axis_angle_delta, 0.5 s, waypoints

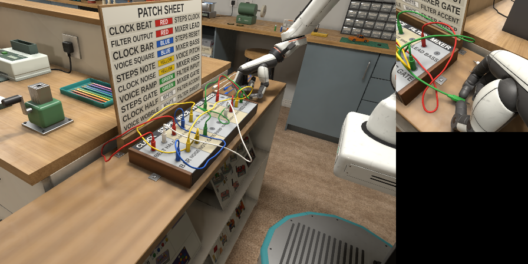R 534 -115 5, -11 40 -91, 96 27 1, 0, tips 25 51 154, 26 78 156, 9 61 98, -14 57 88, -30 57 79. Base. Camera 245 830 421, 40 -76 -51, -87 -50 6

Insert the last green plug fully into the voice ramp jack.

position: 0.9 -1.1 0.3; rotation: 0.00 0.00 1.00 11.7; gripper: 0.0; thumb: 0.0 0.2 -0.1; index: 0.0 -0.3 -0.1; middle: 0.0 0.1 -0.2; ring: 0.0 0.1 -0.3; little: 0.0 0.0 -0.2
base: 0.0 0.0 0.0
